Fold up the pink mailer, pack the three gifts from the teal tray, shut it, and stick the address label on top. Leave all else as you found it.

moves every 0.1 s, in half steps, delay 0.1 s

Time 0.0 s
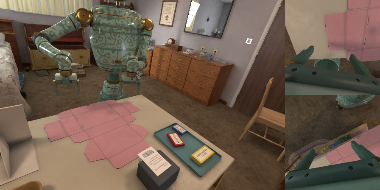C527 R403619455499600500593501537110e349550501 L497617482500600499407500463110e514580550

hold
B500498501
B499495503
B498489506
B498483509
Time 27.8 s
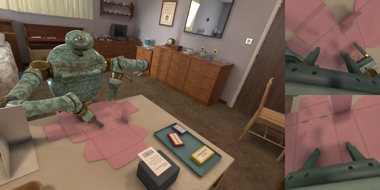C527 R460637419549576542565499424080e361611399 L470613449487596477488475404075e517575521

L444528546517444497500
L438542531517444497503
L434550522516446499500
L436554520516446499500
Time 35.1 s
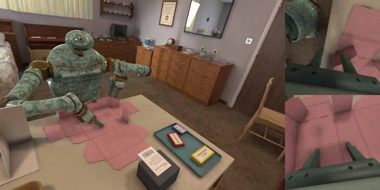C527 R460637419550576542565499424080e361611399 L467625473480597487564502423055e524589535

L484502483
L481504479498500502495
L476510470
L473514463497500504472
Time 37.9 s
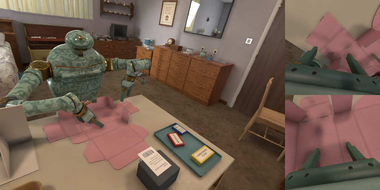C527 R460637419550576542565499424080e361611399 L492619463487599496463491408090e522576533

L544562515498554488500
L532570513498546489500
L517564509499528494500
L506546503
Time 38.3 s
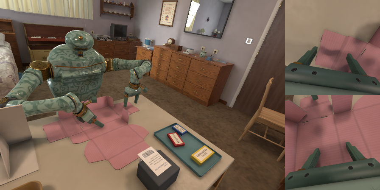C527 R460637419550576542565499424080e361611399 L501632466495600497429495430090e523579537

L500524498
hold
L500510500
hold
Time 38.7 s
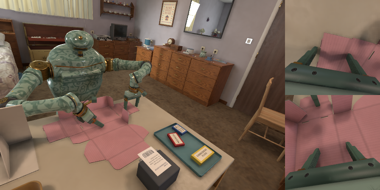C527 R460637419550576542565499424080e361611399 L502637467497600498426496432090e523581537

L498510498
R501514506 L493508495
R501510506 L483506491
L475504490497500504500
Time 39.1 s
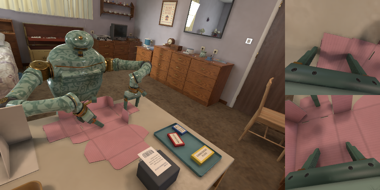C527 R460637419549576542565499424080e361611399 L502637466498600498426497432090e523581537

L473502490
L481496493499498504500
R503510505 L487488492
L491480492497496504500
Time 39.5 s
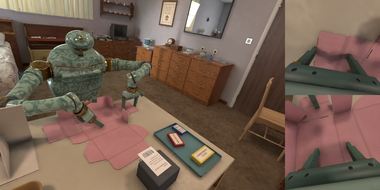C527 R460637419549577542565499424080e361611399 L499637465498600498427497432092e523581535

L493476493
L489472490
L486468486
L481468483
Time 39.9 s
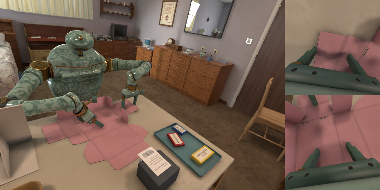C527 R460637419549577541565499424080e361611399 L498633465497600498428497431092e522579534

L477470478
R503514507 L474472475495500505500
R503518505 L470476473492500509500
L468480473490500513500
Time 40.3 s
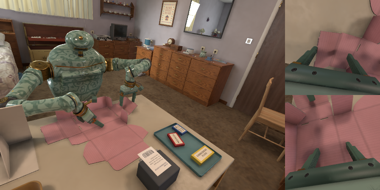C527 R460637419549577541565499424080e361611399 L494626462497600498428496431093e521575531

L468482471488500514500
L468472471487500516500
L468460471487500516474
L470450475488500514500
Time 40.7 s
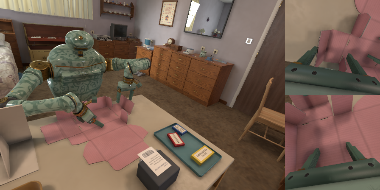C527 R460637419549576542565499424080e361611399 L489619457490599493428488432090e519574528

R501518504 L473450477490500511467
L470460475491500509500
L466470470492498509485
L461480467492500509500
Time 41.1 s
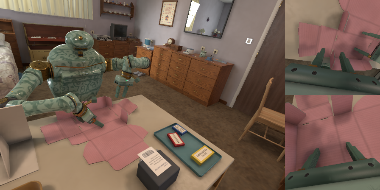C527 R460637419550576542565499424080e361611399 L482609452483597485429477433045e518572525

L459490465495500507493
L459500463495500505500
L463506468495500503500
L477506480497500504500
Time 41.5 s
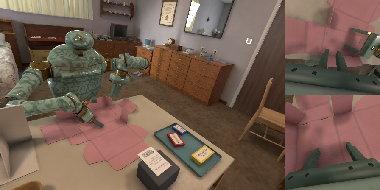C527 R460637419550576542565499424080e361611399 L473607444478596482431471434023e515572518

L495498495
L516478511
L529460523
L529452523
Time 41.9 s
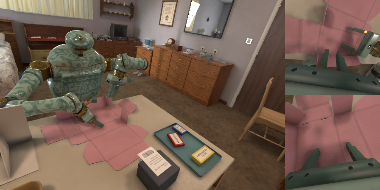C527 R460637419550576542565499424080e361611399 L472605443477595481431470434023e514572517

R503516505 L516454517500500498514
R503504505 L487476506505500495500
R501488504498496502500 L460504500510502489526
R493462495488478502500 L448524494510504487500
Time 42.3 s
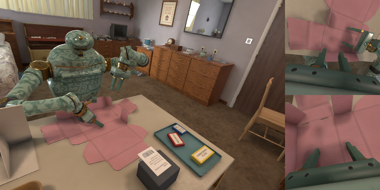C527 R460637419549576542565500424080e361611399 L474597447478596481431471434037e514566520

R481440483477460502503 L453534492510504487515
R476444470471450501500 L463544490510502487500
R478460458471448501504 L474552488510502487514
R482476448471450501500 L480556485510504487500
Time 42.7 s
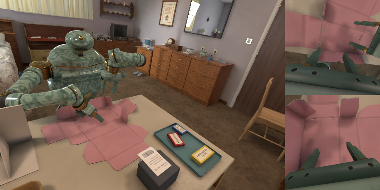C527 R457627415538583541582491443083e365600397 L465604445487599490427483434066e508565511

R484486447471450503500 L484554487510504487506
R483494445469448503500 L487542490510502485500e475510466
R481498444469448501503 L493528493508502487500
R478498446469448501500 L496516497505502493500
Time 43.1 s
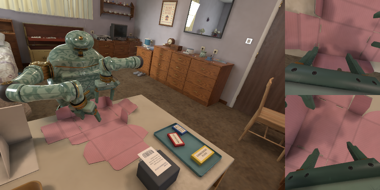C527 R453624404521592534597485480085e371588398 L461615442497600498424496435086e503567503

R478500446469448501500 L498504500
R476500446469448501500
R474502447469450501500
R476504462471450503500
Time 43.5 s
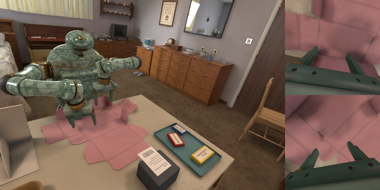C527 R448623391509598519597486522088e373580399 L461617441500600500424500435086e501567501

R479504478473452504503
R489502492482470501500
hold
hold
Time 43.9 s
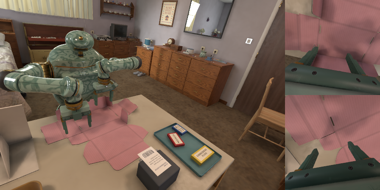C527 R444624385504600504585495553091e371576399 L461617441500600500424500435086e501567501

hold
hold
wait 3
L497500504
hold
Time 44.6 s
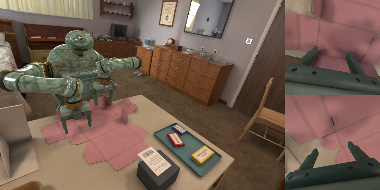C527 R444624385504600503585495553091e371576399 L461617441500600500424500435086e501567501

hold
hold
L482486487500498500500
L471474477
L495470493498498502500
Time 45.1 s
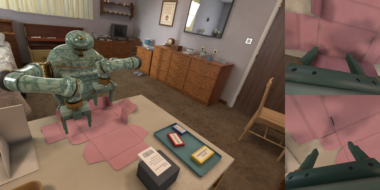C527 R444624386504600503585495553091e371576399 L459616440500600500424500435086e500566500

R498498500 L533474523498496502500
L565484549498496502500
R501498504502502500497 L579492561498498502503
R506494515512520500497 L582496568500498502500
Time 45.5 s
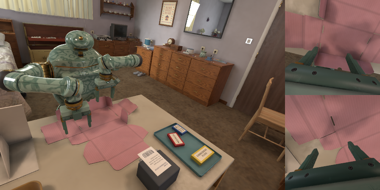C527 R444624385504600503585495553091e371576399 L465611444499600499426499433086e503564505

R514488529522540500500 L584498568500496502503
R521484544527550498500 L585506566
R526480555529550499500 L583520564500498502500
R529478561529550499500 L575546553
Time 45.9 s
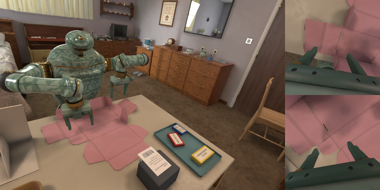C527 R447622391507599515595489530088e372578399 L483611457498600497427496432090e515565524

R529482561529550499496 L561572538500496500500
R527494559531550499500 L547590524500496500500
R525506559531550497500 L532594515
R523524556529552497500 L517578509
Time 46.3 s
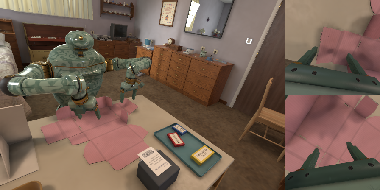C527 R453619404517593531598485490084e373583399 L496625466496600497429495430090e522574536

R518538550529552499497e479576495 L505554505500498500500
R514550539531550499500 L500528502
R510556528531550497500
R506550513529550497500
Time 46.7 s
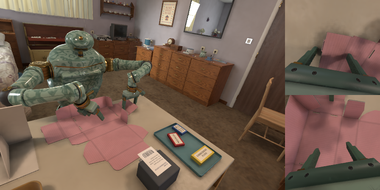C527 R458627415533585541587490451081e369598398 L499637467497600497429495430090e523580537

R501538504527548498500 L498508500
R500526500516530499500
R500520500
R502518502
